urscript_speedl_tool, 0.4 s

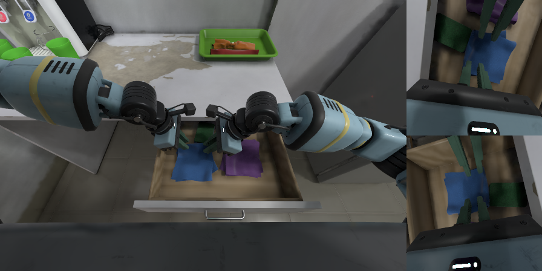R 15 420 225, -56 83 2, 0 -2 100, 16. L -62 419 238, 36 93 6, 0 6 -100, 15. Base. Head 0 57. Camera 495, 0 84 54, 100 0 0

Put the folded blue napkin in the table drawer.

speedl(in_tool([-0.038, -0.049, -0.026, 0.04, -0.03, 0.03]), a=5) # right
rq_move(229) # right
speedl(in_tool([0.030, -0.005, 0.007, 0.06, 0.27, 0.03]), a=5) # left
rq_move(231) # left
set_base([0.000, 0.000, 0.000])
set_head([0.00, 0.00])
